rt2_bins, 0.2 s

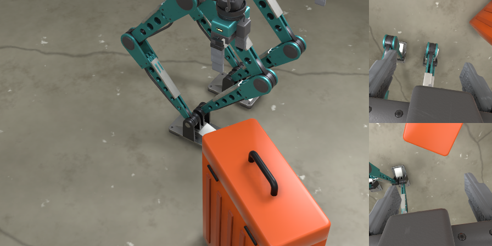R 321 -458 772, 0 0 -100, 0 -100 0, 94. L 403 -72 763, 0 0 -100, 0 -100 0, 94. Camera 895 -1432 1725, -41 55 -73, 82 57 -3

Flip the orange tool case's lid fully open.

0 128 128 128 128 128 128 41 128 128 128 128 128 128 0
